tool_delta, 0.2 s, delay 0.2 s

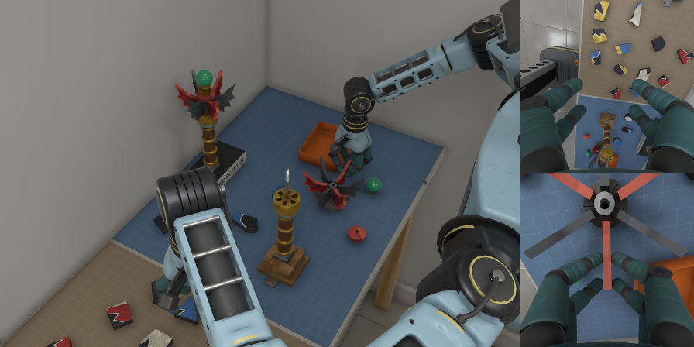R 225 1031 1121, 0 100 0, -77 0 64, 7, tips 19 -12 131, 19 12 131, -19 13 131, -19 -12 131. L -85 736 505, 0 100 0, -93 0 36, 56, tips 18 36 131, 19 -36 131, -19 -36 131, -19 36 131. Base. Camera 1107, 0 68 73, 100 0 0

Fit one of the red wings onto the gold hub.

R500500500500500500498t500501499i500499499m500492500r500508500 L500500500500500500501t500501500i500499500m500501500r500499500 B500500500
